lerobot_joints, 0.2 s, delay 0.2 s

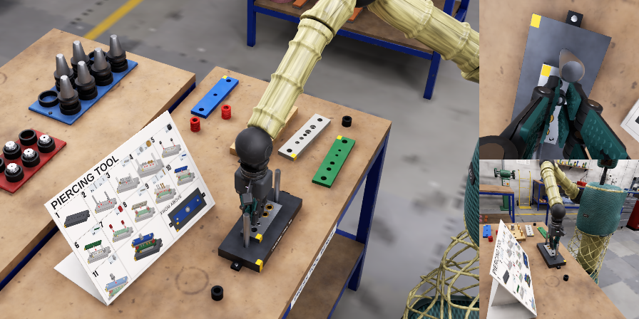R joints 122 6 50 92 -53 -59 -4, 740 112 106, -1 0 -100, 92 -39 0, 11. Torso joints 619. Base. Camera 651 1276 1387, 8 -73 -68, -99 -10 0
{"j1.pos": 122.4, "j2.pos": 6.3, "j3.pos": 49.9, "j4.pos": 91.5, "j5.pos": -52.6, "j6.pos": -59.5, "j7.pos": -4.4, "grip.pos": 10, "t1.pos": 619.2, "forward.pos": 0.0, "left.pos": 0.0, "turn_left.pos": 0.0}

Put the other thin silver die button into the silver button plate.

{"j1.pos": 120.6, "j2.pos": 5.6, "j3.pos": 49.4, "j4.pos": 91.8, "j5.pos": -54.2, "j6.pos": -57.8, "j7.pos": -3.6, "grip.pos": 0, "t1.pos": 619.0, "forward.pos": -0.2, "left.pos": 0.0, "turn_left.pos": 0.0}
